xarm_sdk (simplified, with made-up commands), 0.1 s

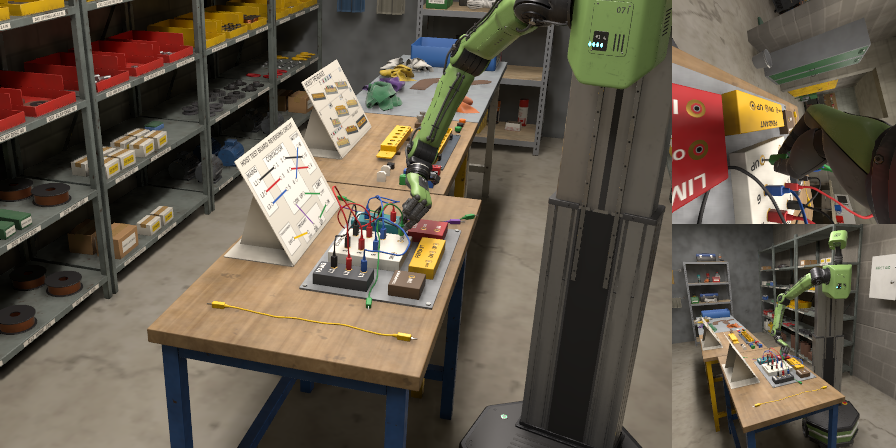R 128 -444 877, 55 -29 -78, 59 80 12, 2, tips 14 35 125, 16 57 126, 7 46 62, -10 43 56. Base. Camera 1794 370 1676, -78 -48 -40, -53 85 1
arm.set_servo_cartesian([127.7, -444.1, 876.7, 171.5, 37.7, 138.3])
arm.set_gripper_position(16)
arm.move_thumb(14.4, 34.6, 125.0)
arm.move_index(15.7, 57.2, 126.5)
arm.move_middle(6.6, 45.6, 62.3)
arm.move_ring(-10.4, 43.1, 55.9)
base.move(0.0, 0.0, 0.0)

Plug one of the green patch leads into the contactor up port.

arm.set_servo_cartesian([129.5, -443.2, 874.5, 171.4, 37.7, 137.8])
arm.set_gripper_position(2)
arm.move_thumb(16.5, 49.4, 120.5)
arm.move_index(18.2, 42.6, 121.7)
arm.move_ring(-10.4, 43.2, 55.9)
